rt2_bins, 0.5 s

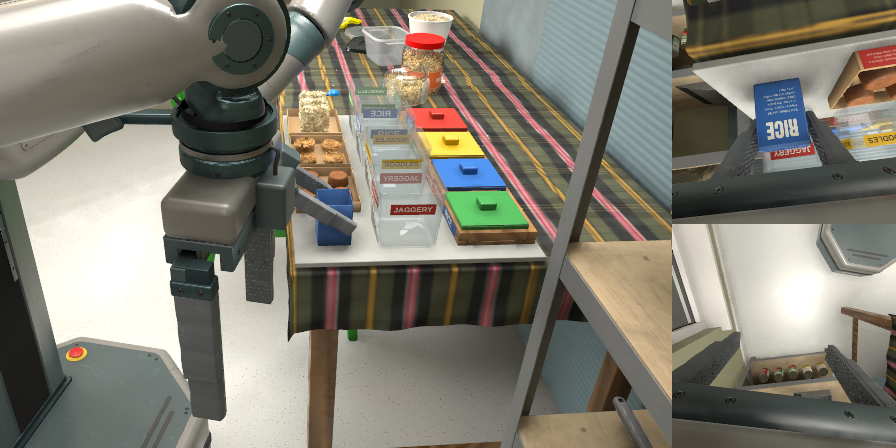R 547 -442 245, 0 0 -100, 0 100 0, 128. L 561 87 61, 79 23 -57, -27 96 1, 65. Base. Camera 682 -825 607, -12 84 -52, 98 17 4

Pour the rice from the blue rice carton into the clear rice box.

0 128 128 128 128 128 128 0 128 129 128 128 126 128 137 128 128 128
